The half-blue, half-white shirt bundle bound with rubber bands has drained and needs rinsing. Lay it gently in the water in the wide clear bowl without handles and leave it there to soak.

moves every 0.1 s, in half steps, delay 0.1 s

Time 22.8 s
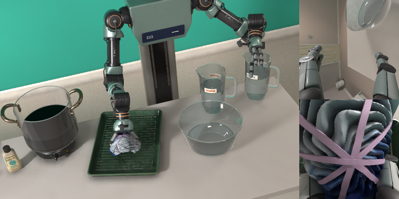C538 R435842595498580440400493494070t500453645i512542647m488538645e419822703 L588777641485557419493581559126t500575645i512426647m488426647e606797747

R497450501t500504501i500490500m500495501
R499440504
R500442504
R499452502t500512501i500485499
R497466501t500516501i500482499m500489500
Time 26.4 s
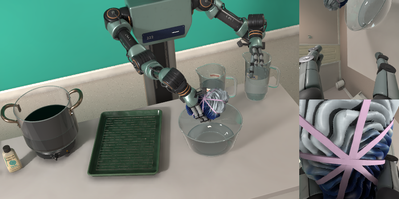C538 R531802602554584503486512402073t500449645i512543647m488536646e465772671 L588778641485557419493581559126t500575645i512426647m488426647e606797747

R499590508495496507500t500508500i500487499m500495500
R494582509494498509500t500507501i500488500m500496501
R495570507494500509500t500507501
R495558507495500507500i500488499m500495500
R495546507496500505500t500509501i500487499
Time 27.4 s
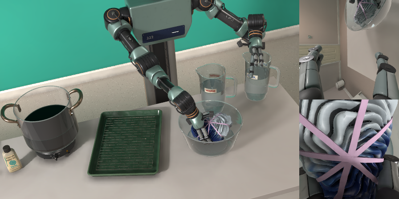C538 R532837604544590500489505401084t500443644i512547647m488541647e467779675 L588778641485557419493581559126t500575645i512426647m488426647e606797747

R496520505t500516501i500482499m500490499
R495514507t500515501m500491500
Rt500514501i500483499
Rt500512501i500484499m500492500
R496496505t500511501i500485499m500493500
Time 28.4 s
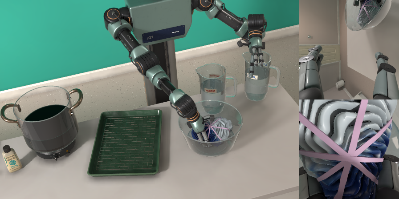C538 R532843605542591499489504401086t500443644i512549647m488543647e467777674 L588778641485557419493581559126t500575645i512426647m488426647e606797747

R496492505t500502502i500504501m500511500
Rt500505503i500495502m500503501
R496492505t500502503i500500502m500509500
Rt500504503i500493503m500502501
R498492506t500503503i500498503m500508500
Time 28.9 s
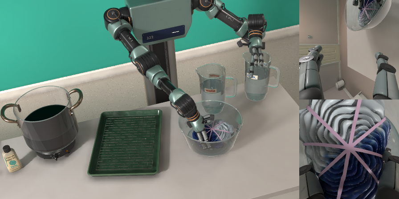C538 R532842605542591499489504401121t500430643i512570644m488565645e467777674 L588778641485557419493581559126t500575645i512426647m488426647e606797747

Rt500504504i500493504m500504501
R496492505t500502504i500497505m500508501
Rt500506504
R497494503t500503501i500499502m500508497
R497492503t500508504i500491504m500498501
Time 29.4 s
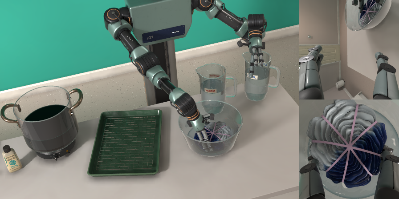C538 R532841605542591499489504401126t500421643i512581644m488581644e468778675 L588778641485557419493581559126t500575645i512426647m488426647e606797747

R497484503t500500499i500499499m500504496
R496474505501500498500t500506503i500493502m500498500
R497458503501500496500t500498497i500501498m500505495
R497448501502500494500t500501500i500498500m500501498
R498434499503500493500t500491493i500508494m500505495
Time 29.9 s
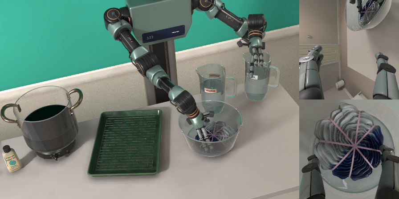C538 R532836605543590500489505401126t500423644i512580644m488585641e468779675 L588778641485557419493581559126t500575645i512426647m488426647e606797747

R498422499506500491500t500492496i500505496m500500499
R498410499506500490500t500507504i500489505m500487508
R496404499506502490500t500507506i500490507m500488508
R482406502505504487500t500510505i500491506m500488507
R466410504501506486500t500509502i500491502m500489503
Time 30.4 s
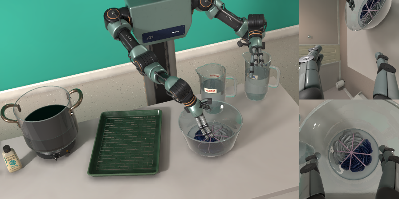C538 R533817604550587503489509401126t500420642i512579643m488582642e466775672 L588778641485557419493581559126t500575645i512426647m488426647e606797747

R445436508497506486500t500502501i500497501m500495502
R428462513494508487500t500493497i500499500m500499500
R420482518494510487500t500498500i500498500m500497500
R411494523492512488500t500503501i500496500
R408504526489512489500t500510504i500495502m500496502
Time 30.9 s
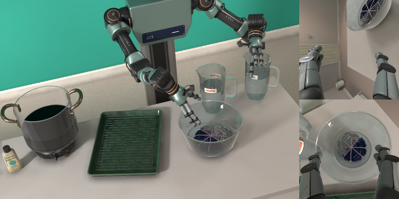C538 R518799606561579496483508402126t500423644i512571647m488571647e458789675 L588778641485557419493581559126t500575645i512426647m488426647e606797747

R414514526491510490500t500522505i500487503m500487503
R427522527492508493500t500503500i500501500m500501500
R444526523492506493500t500506501i500494501m500494501
R457524517494506493500t500491497i500506498m500506498
R467520513497504497500t500501500i500499500m500499500
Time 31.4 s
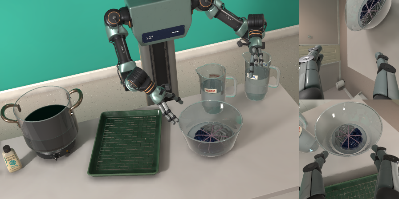C538 R498802611566573484474502403109t500437648i512564649m488564649e443808684 L588777641485557419493581559126t500575645i512426647m488426647e606797747

R479514509498502499500t500494497i500505498m500505498
R491506505
hold
hold
R501514498500498496500
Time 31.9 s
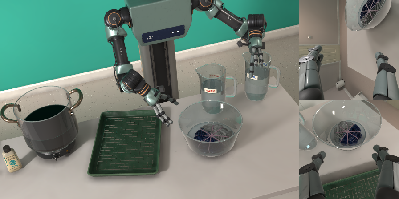C538 R492806614568571480472500404119t500431645i512567647m488567647e438812688 L588777641485557419493581559126t500575645i512426647m488426647e606797747

R504528495498498493500
R507540494497498492500
R509546493497496490500
R512544492497496490500
R516536491497498490500
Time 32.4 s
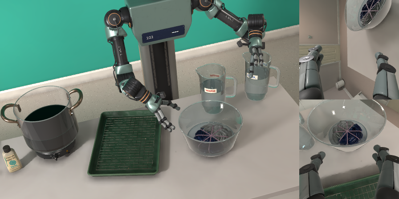C538 R494814612572567481474500403120t500431645i512568647m488568647e436814691 L588777641485557419493581559126t500575645i512426647m488426647e606797747

R519524490498498493500
R523514492498498495500
R525504491
R527500491
R530498490
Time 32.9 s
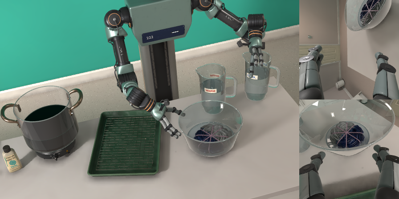C538 R500821609576562481476500403120t500431645i512568647m488568647e439815692 L588777641485557419493581559126t500575645i512426647m488426647e606797747

R535496488
R544496485t500502501
R552496484
R554496483
R554496483
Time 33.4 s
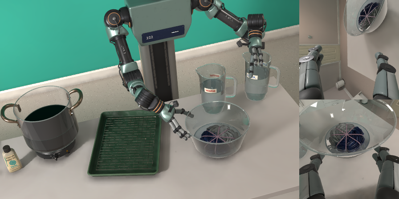C538 R509821606576562482476500403122t500429645i512568646m488568647e447810689 L587777641485557419493581559126t500575645i512426647m488426647e606797747

R552496482t500503501
R552496482
R553496480
R554496483t500503501
R552496482
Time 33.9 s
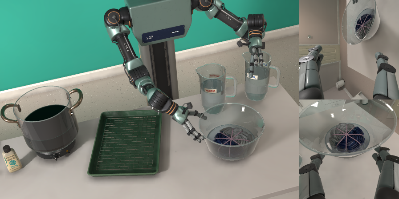C538 R525821600576562482477500403121t500430645i512569646m488568647e456802684 L588777641485557419493581559126t500575645i512426647m488426647e606797747

R550496481
R547496484i500498501
R546496486t500503501
R542496486
R537496487i500497501
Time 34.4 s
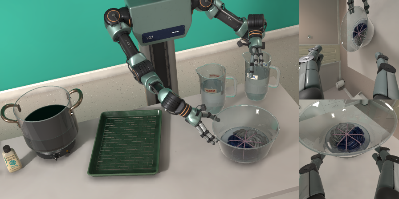C538 R539821595576562482477500403121t500431646i512569646m488568647e462791679 L588777641485557419493581559126t500575645i512426647m488426647e606797747

R532496489
R526496493
R519496495
R512496496i500496501
R506496500
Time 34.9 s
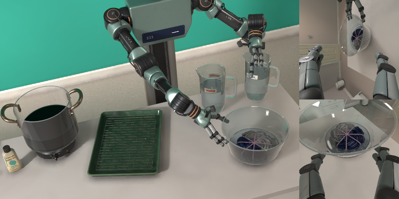C538 R548821592576562482476500403121t500431646i512569647m488568647e466777673 L588778641485557419493581559126t500575645i512426647m488426647e606797747

hold
hold
R483496506t500498501i500501501m500505500
R464496509t500489497i500512497m500513496
R441494513500502500500t500480490i500522489m500520490
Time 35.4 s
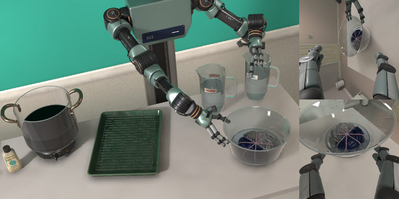C538 R548820591576562481476500403121t500431646i512568647m488569647e466776673 L588778641485557419493581559126t500575645i512426647m488426647e606797747

R426488514502504501500t500473482i500527484m500525485
R418476513503506503500t500476482i500523485m500523485
R411462512502508505500t500486488
R410452510503510508500
R411446508503512510500
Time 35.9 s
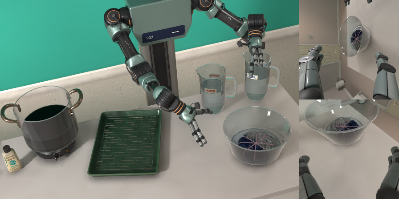C538 R529815594574564478472500404126t500399627i512600630m488600630e458796680 L588777641485557419493581559126t500575645i512426647m488426647e606797747

R422448506505514510500
R433456506505514510500
R448464505503512508500
R464476503504508506500
R480486503
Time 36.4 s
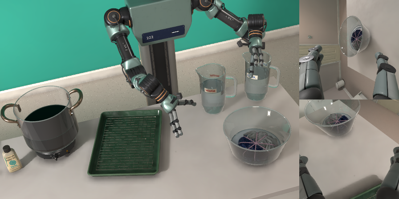C538 R509803595565570471460500408126t500399626i512602629m488602629e452800680 L588777641485557419493581559126t500575645i512426647m488426647e606797747

hold
R497498501
hold
hold
hold
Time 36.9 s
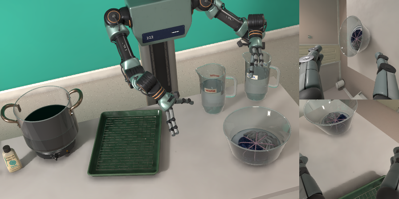C538 R507802595563572471458500409126t500399626i512602629m488602629e451799679 L588778641485557419493581559126t500575645i512426647m488426647e606797747

hold
hold
hold
hold
hold
